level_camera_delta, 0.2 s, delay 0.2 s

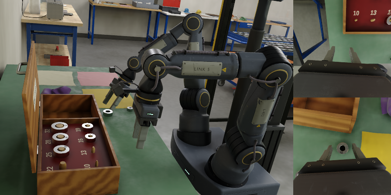R -105 565 1289, -45 85 -28, -53 0 85, 65. L 29 424 750, -8 100 -1, -21 0 98, 46. Base. Camera 616, 5 37 93, 99 -12 0

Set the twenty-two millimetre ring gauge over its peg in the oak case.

R499527498500500500500 L545499449501495495500 B500500500
